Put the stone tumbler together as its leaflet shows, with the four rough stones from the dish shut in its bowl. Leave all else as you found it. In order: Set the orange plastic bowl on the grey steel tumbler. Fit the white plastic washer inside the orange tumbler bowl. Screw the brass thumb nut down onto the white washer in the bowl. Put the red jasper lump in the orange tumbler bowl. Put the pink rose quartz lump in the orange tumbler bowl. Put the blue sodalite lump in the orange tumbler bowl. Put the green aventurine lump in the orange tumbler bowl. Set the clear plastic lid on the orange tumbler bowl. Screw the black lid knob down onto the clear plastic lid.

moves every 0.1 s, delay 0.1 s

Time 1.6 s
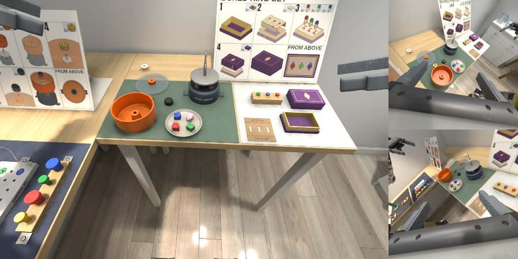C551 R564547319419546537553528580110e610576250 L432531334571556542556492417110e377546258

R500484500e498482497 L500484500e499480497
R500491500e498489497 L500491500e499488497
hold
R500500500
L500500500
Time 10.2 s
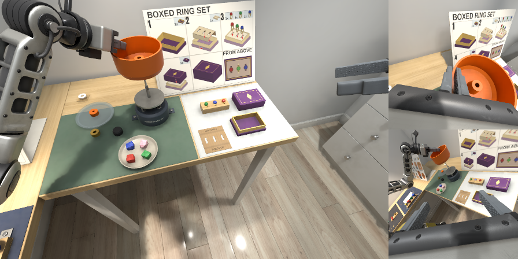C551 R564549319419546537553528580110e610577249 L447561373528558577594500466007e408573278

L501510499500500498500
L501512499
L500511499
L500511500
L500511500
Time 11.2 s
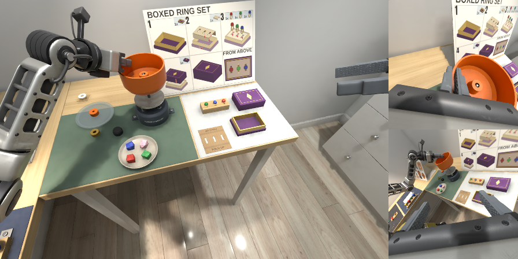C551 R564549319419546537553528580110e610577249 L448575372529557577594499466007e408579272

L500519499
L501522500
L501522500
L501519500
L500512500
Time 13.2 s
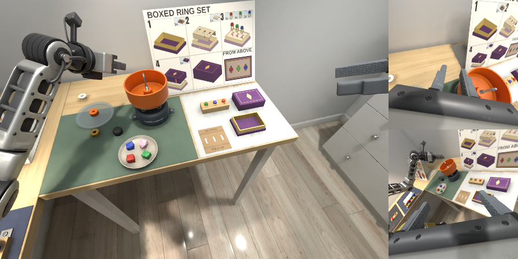C551 R564549319419546537553528580110e610577250 L436579375519561577597499477030e407578272

L451524513494486502500
L452526512494486501500e500498503
L452527511494486500500e502498504
L453528511494486500500
L453527511495486501500
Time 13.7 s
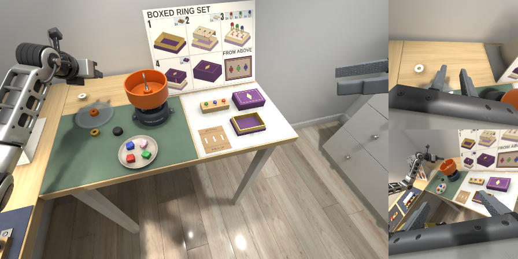C551 R564549319419546537553528580110e610577250 L407594382497571571600499505030e406576274

L454528511495486500500e499488512
L456526511495486500500e495481514
L463520508495489500500e495480514
L473513505497492500500e499487511
L486507503e501494506
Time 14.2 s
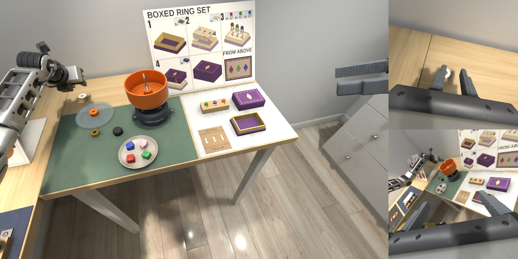C551 R564549319419546537553528580110e610577249 L387606386483576562597500526030e405568280

hold
L500500500500500500500
hold
L500502500499499500520
L499510501
L499519501500500500500
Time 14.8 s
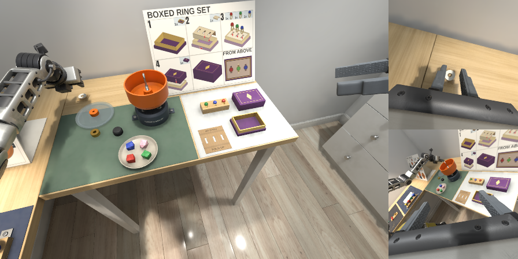C551 R564549319419546537553528580110e610577250 L385607387483577562596500528030e405567281

L499523500
L499521500
L500517500
L500513500
L500508500
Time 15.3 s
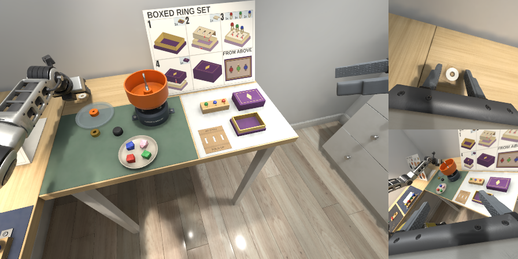C551 R564549319419546537553528580110e610577249 L385618387483577562596500528050e408569282

hold
hold
hold
L500500500500500500460
L500500500500500500460
L500500500500500500460
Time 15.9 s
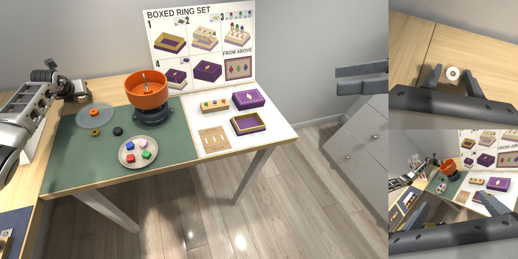C551 R564549319419546537553528580110e610577249 L385619387483577562596500528046e408569283

L500502500500500500490
L501497499500500500490
L502486499500501500490
L510474498500503500500
L522467494500506500500
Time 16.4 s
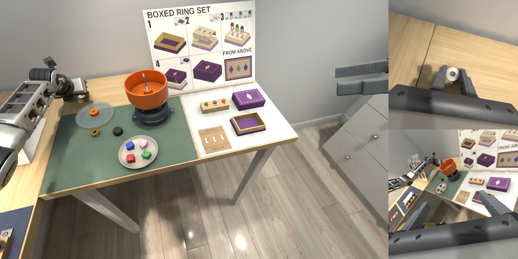C551 R564549319419546537553528580110e610577249 L386616387483577562596500527028e407569281

L533466490500509500500
L538467488499509500500
L541469487499509500500
L543470487500510500500
L544471487500510500500
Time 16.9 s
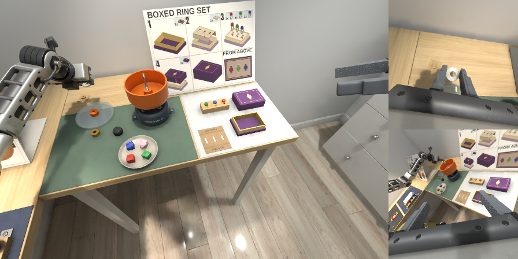C551 R564549319419546537553528580110e610577249 L402599382491577564599500514028e402570276

L544472487500509500500
L544473487500509499500
L545474486499509499500
L545474486499510500500
L546475486500510500500
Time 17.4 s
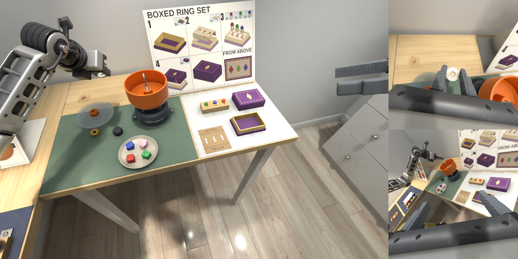C551 R564549319419546537553528580110e610577250 L428582374503577564600500495028e403569278

L546476486500509500500
L546477486500509500500
L546480486500509500500
L546485485500509500500
L537494488500507500500
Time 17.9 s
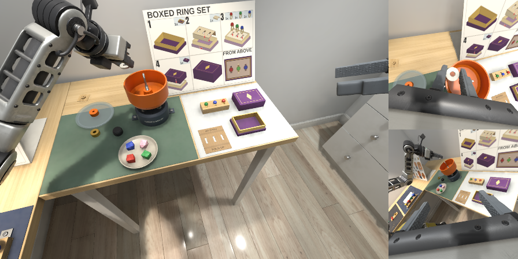C551 R564549319419546537553528580110e610577249 L453571367514577563598500478028e410567285

L521506494500504499500
L508510498500502499500
hold
L500502500
hold
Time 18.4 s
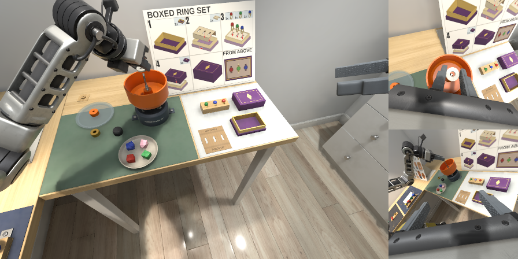C551 R564549319419546537553528580110e610577249 L461572364518577562596500472028e412569285

hold
hold
L500504501
L500509501
L500512501
L500512500
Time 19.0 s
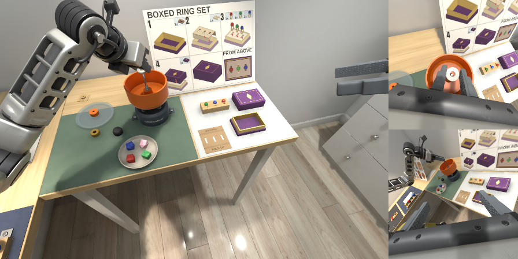C551 R564549319419546537553528580110e610577249 L461574365518577562596500473028e411570284

L500514500
L500516500
L500520500
L500522500
L500519500
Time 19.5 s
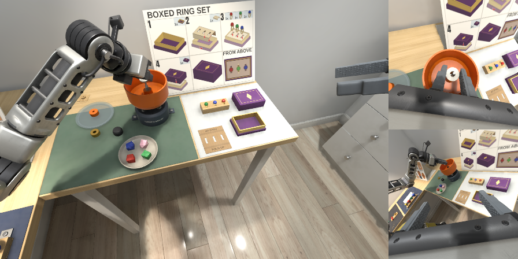C551 R564549319419546537553528580110e610577249 L461582365518577562596500472028e411573281

L500515500
L500512500
L500511500
Le503504498
L500502500
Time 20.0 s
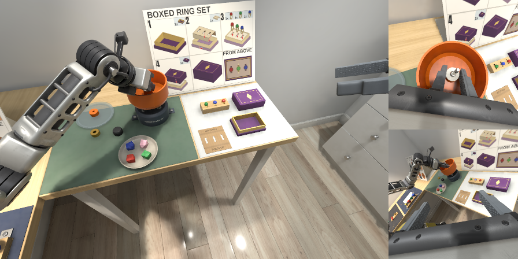C551 R564549319419546537553528580110e610577249 L461590365518576562596500473028e411576278

hold
hold
L500502500499500500510
hold
hold
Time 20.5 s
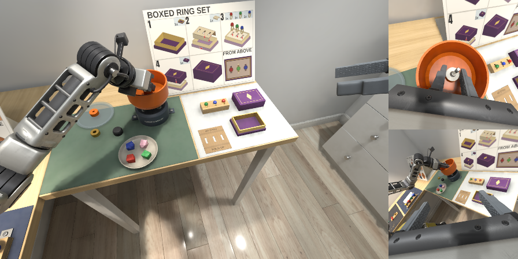C551 R564549319419546537553528580110e610577250 L461591365518577562596500473038e411576278

hold
L501491500
L500477500
L500464500
L499457500
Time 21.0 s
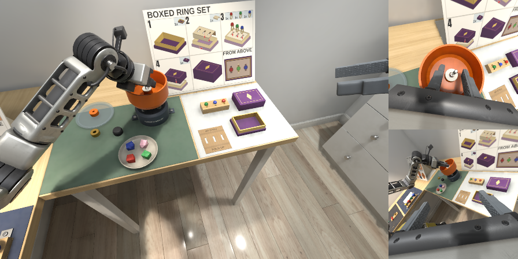C551 R564549319419546537553528580110e610577249 L461583365518577562596500473038e411573281

L491462496496496501500
L476474488491491502500
L464487483488488503500e481479503
L458499480487486503500e471476496
L457509479487486502500e471482490
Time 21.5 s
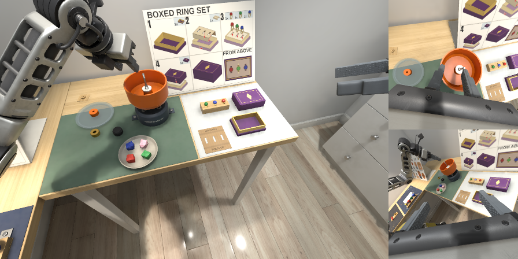C551 R564549319419546537553528580110e610577250 L450571359508584553599500486038e408565285

L458516479486486501500e473487486
L461521480486486500500e478491486
L463525481486486500500
L466530482487486499500
L469533483487486498500
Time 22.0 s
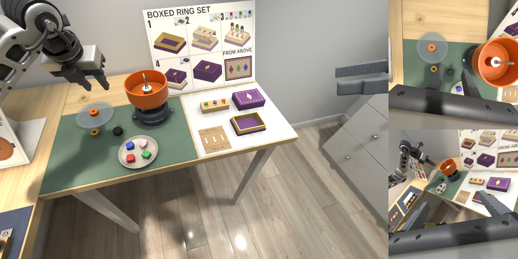C551 R564549319419546537553528580110e610577250 L429581348496595531599500512038e395559278

L473536484487486497500
L477539486487486497500
L482539489488487497500
L488537491489488497500
L492529493491491497500
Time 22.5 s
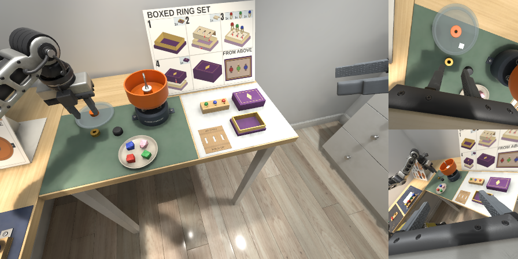C551 R564549319419546537553528580110e610577250 L417601341497600507593500537038e392562272

L496519496495494498500
L498510499498497499500
hold
L500500500
hold
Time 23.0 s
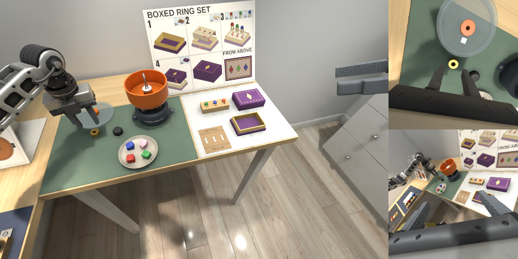C551 R564549319419546537553528580110e610577250 L415608339500600500590500544038e393565271

hold
L500510500500500500510
L500521499
L500524499
L500520500
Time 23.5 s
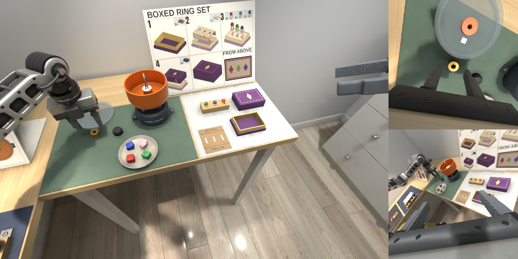C551 R564549319419546537553528580110e610577250 L415614339500600500590500544048e394566271

L501516500
L501514499
L500508500
hold
hold
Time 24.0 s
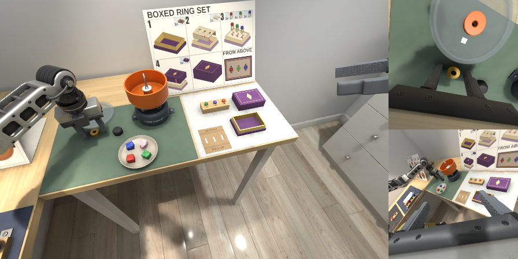C551 R564549319419546537553528580110e610577250 L415620339500600500590500544048e395568270

L500500500
L500500500500500500460
L500500500500500500460
L500500500500500500460
hold
L500498500
L500487500500499500500
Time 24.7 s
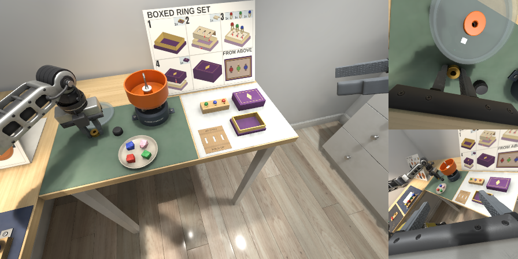C551 R564549319419546537553528580110e610577250 L415620339500600500590500544027e395568270

L501474501500497500500
L507461504500494500500
L514453507499491500500
L522450511499489500500e506479524
L527453514500488500500e506471527
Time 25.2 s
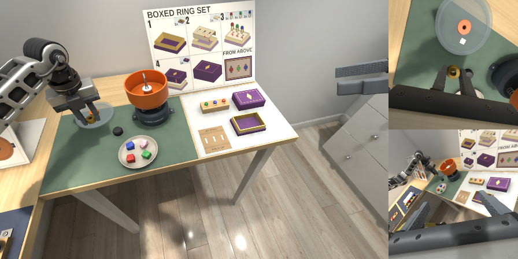C551 R564549319419546537553528580110e610577250 L421600342500600500584500555027e395562277

L531457516500488500500e509468528
L534460517500488499500e514467530
L537462519500488499500e519466530
L539465520500488500500e524463530
L541468521500488500500e528464527
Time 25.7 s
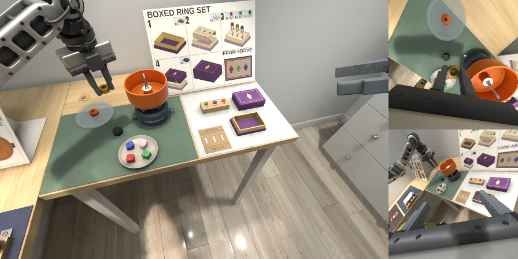C551 R564549319419546537553528580110e610577250 L439579352500600499569500572027e404544292

L542471522500488500500e533464525
L544478523500489500500e538470521
L542486521501490500500e541480519
L529500514501493500500e529494511
L513510507501496500500e513501505
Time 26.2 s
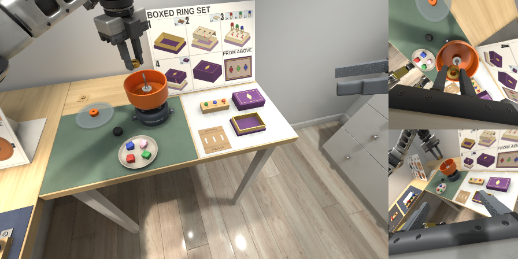C551 R564549319419546537553528580110e609577249 L459570362500600500555501584027e422531303

L503510503500498499500e504505501
Le500504499
hold
L500500499
L499501499
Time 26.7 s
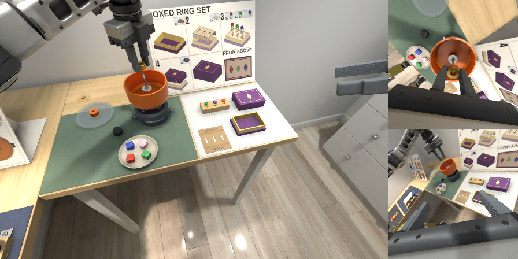C551 R564549319419546537553528580110e610577250 L461572363501600500553500585027e423532303

L499505499
L499510499
L500512499
L500511500
L500513500
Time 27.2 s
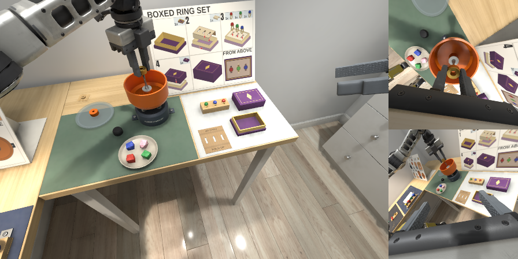C551 R564549319419546537553528580110e610577250 L460577363500600500553500585027e422535303

L500516500
L500520500
L500522500
L500519500
L500513500
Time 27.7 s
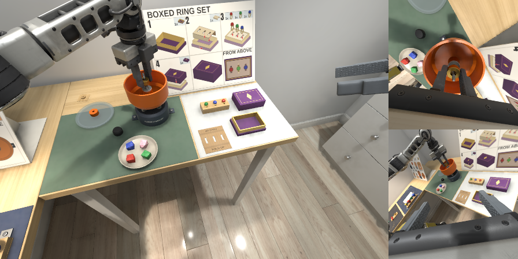C551 R564549319419546537553528580110e610577250 L460586363500600500553500585027e422539302

L500507500
L499503500500500501500
hold
hold
L499500500500523500500
L499501500500546500500
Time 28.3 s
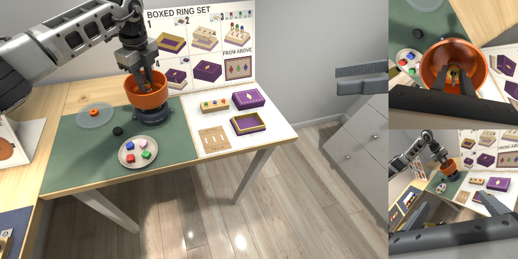C551 R564549319419546537553528580110e610577250 L461588363500600500556500583027e422540302

L499501500500556501500
L499501500501556501500
L499501500501556500500
L499501500500557500500
L499501500500557500500
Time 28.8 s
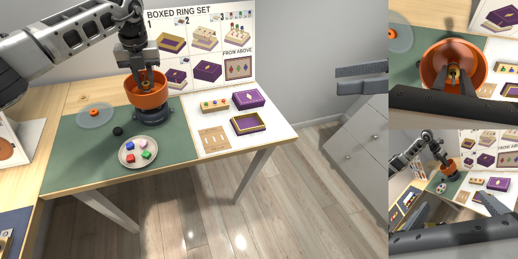C551 R564549319419546537553528580110e610577250 L460589363500600500600500507027e421539302

L500501500500556500500
L500501500500556500500
L500501500500557500500
L500501500500557500500
L500501500500557500500
